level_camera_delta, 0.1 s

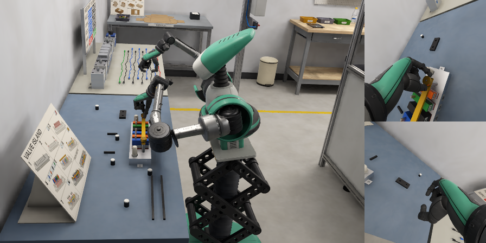R -143 672 1978, 0 100 -2, -100 0 -9, 16, tips 17 25 106, 17 68 108, 7 44 74, -10 40 66, -21 39 59. L -139 787 1686, 0 100 0, 82 0 -57, 6, tips -1 -30 125, 30 -57 126, 7 -44 70, -10 -42 62, -21 -41 57. Base. Camera 897, 3 44 90, 100 -7 0

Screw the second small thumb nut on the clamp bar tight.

R499500500500500500501t500500500m500500500r500500499l500500500 L499501500500500500507t504505499i497492500m500500499r500500500l500500500 B500500500
